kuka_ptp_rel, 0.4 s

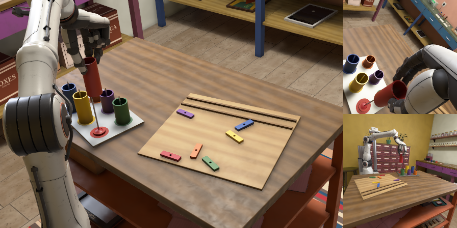R joints -41 -1 84 -38 75 6, 504 338 264, 0 -1 -100, 96 29 0, 38, tips 22 36 176, 34 95 178, 9 96 178, -14 61 79, -31 60 72. Torso joints 351. Base. Camera -312 -599 902, 64 51 -57, 57 -82 -10

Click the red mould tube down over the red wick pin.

PTP_REL {A1 -1.52, A2 0.17, A3 -0.08, A4 -1.04, A5 0.43, A6 1.50}
GRIP(23.6)
SET_thumb({thumb_x 1.1, thumb_y -0.6, thumb_z -1.0})
